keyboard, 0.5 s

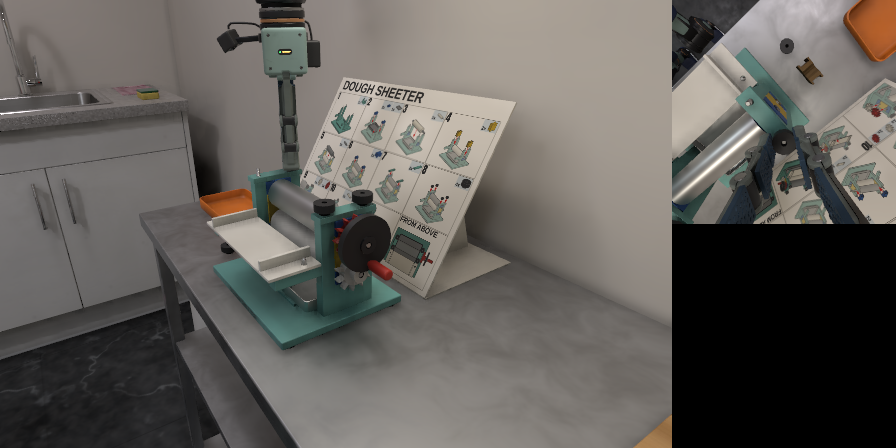R -75 188 713, 0 100 0, -13 0 99, 24. Base. Camera 1171, -1 40 92, 100 2 0

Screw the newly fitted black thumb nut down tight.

> d1 e60 x24
